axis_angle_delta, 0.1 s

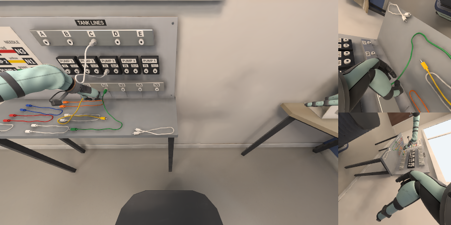R 343 -443 1155, 45 -12 -89, 26 97 0, 60, tips 13 -11 103, 13 89 104, 5 36 63. L 554 380 990, 36 40 -84, -33 90 29, 3, tips 15 -27 91, 15 -49 92, 6 -36 62. Base. Head 0 43. Camera 131 -1 1380, 65 0 -76, 0 -100 0

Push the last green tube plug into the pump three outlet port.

right position: 0.1 0.0 0.0; gripper: 6.1; thumb: 0.0 0.0 0.0; index: 0.1 0.0 0.0; middle: 0.0 -0.1 0.0
left position: -2.3 1.9 -0.6; rotation: -0.15 -0.13 0.98 13.3; gripper: 0.1; thumb: 0.0 -0.2 0.0; index: 0.0 0.1 0.0; middle: 0.0 0.0 0.0
base: 0.0 0.0 0.0
